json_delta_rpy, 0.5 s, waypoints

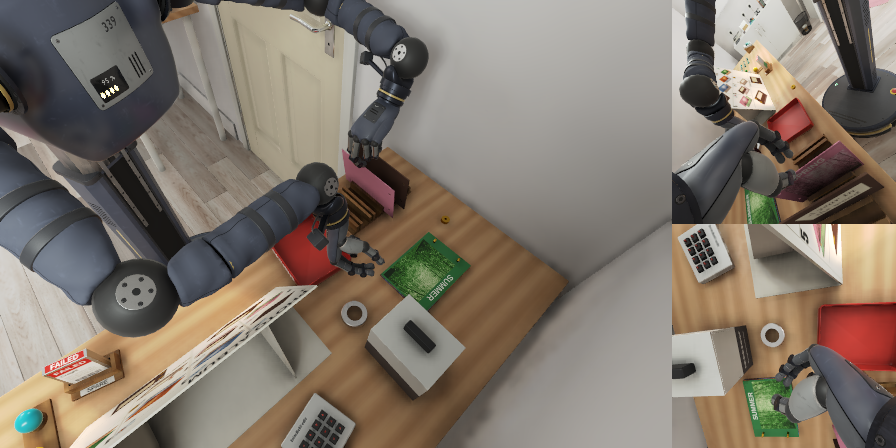R 594 7 112, 85 20 -48, -42 -29 -86, 18, tips 15 31 124, 23 64 126, 6 63 125, -10 41 66, -21 39 59. L 487 227 174, 12 0 -99, 43 90 5, 15, tips 15 -32 124, 24 -62 125, 6 -62 125, -10 -40 66, -21 -40 59. Base. Camera 640 -339 743, -20 53 -82, 92 40 3

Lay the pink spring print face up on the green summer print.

{"right": {"position": {"x": -0.7, "y": -0.4, "z": 1.9}, "rotation": {"roll": -0.6, "pitch": -0.4, "yaw": 0.1}, "thumb": {"thumb_x": 0.0, "thumb_y": -0.1, "thumb_z": 0.0}, "index": {"index_x": -0.1, "index_y": -0.3, "index_z": 0.2}, "middle": {"middle_x": 0.0, "middle_y": 0.8, "middle_z": -0.2}, "little": {"little_x": 0.2, "little_y": 0.1, "little_z": 0.0}}, "left": {"position": {"x": 9.5, "y": 6.8, "z": -54.3}, "rotation": {"roll": 0.4, "pitch": 0.3, "yaw": 0.0}, "thumb": {"thumb_x": 0.0, "thumb_y": 0.1, "thumb_z": 0.0}, "middle": {"middle_x": 0.0, "middle_y": -0.1, "middle_z": 0.0}, "ring": {"ring_x": 0.0, "ring_y": 0.0, "ring_z": 0.1}, "little": {"little_x": 0.2, "little_y": 0.0, "little_z": 0.0}}}
